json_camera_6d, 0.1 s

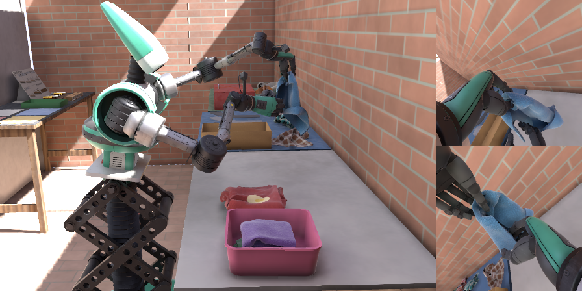R 232 -183 1764, 43 -13 89, 89 23 -39, 27, tips 15 26 124, 21 68 125, 4 68 125, -13 69 121, -27 70 109. L 289 -272 1718, 30 81 50, -67 55 -49, 5, tips 9 -34 124, 21 -51 126, 10 -56 128, -13 -49 122, -28 -49 109. Base. Camera 600, -2 -96 -27
{"right": {"position": [0.232, -0.183, 1.764], "rotation": [0.154, -0.964, -0.219, 0.891, 0.231, -0.391], "gripper": 0.027, "thumb": [0.015, 0.026, 0.124], "index": [0.021, 0.068, 0.125], "middle": [0.004, 0.068, 0.125], "ring": [-0.013, 0.069, 0.121], "little": [-0.027, 0.070, 0.109]}, "left": {"position": [0.289, -0.272, 1.718], "rotation": [0.679, 0.190, -0.709, -0.671, 0.552, -0.494], "gripper": 0.005, "thumb": [0.009, -0.034, 0.124], "index": [0.021, -0.051, 0.126], "middle": [0.010, -0.056, 0.128], "ring": [-0.013, -0.049, 0.122], "little": [-0.028, -0.049, 0.109]}, "base": [0.000, 0.000, 0.000]}

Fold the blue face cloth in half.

{"right": {"position": [0.232, -0.183, 1.764], "rotation": [0.154, -0.964, -0.218, 0.891, 0.231, -0.391], "gripper": 0.019, "thumb": [0.015, 0.031, 0.124], "index": [0.021, 0.064, 0.125], "middle": [0.004, 0.063, 0.125], "ring": [-0.013, 0.064, 0.121], "little": [-0.027, 0.065, 0.109]}, "left": {"position": [0.288, -0.272, 1.718], "rotation": [0.679, 0.190, -0.709, -0.670, 0.553, -0.495], "gripper": 0.000, "thumb": [0.020, -0.074, 0.104], "index": [0.018, -0.029, 0.115], "middle": [0.005, -0.038, 0.119], "ring": [-0.011, -0.043, 0.120], "little": [-0.027, -0.049, 0.109]}, "base": [0.000, 0.000, 0.000]}
